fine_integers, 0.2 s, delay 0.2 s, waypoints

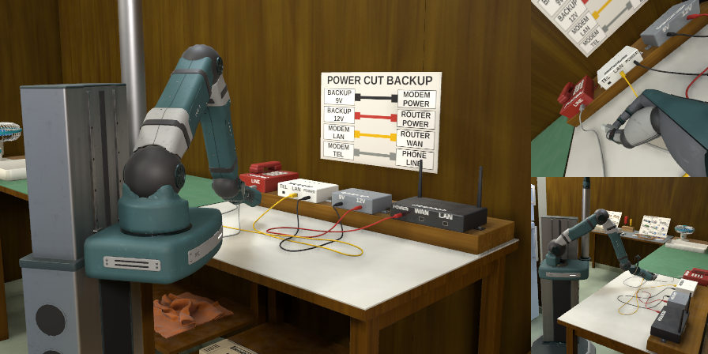R 38 665 74, -59 76 -28, 80 49 -35, 0, tips 18 36 125, 16 57 126, 7 45 63. Base. Camera 543 -1065 453, -23 96 -17, 97 24 -1
3846,66469,7408,-11201,-14932,-3784,0,1798,3644,12480,1586,5723,12550,653,4513,6323,0,0,0

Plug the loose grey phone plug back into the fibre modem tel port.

5723,68613,7498,-13364,-9618,-2242,0,1996,5353,11871,1884,4180,11955,651,4519,6302,-3,0,-1
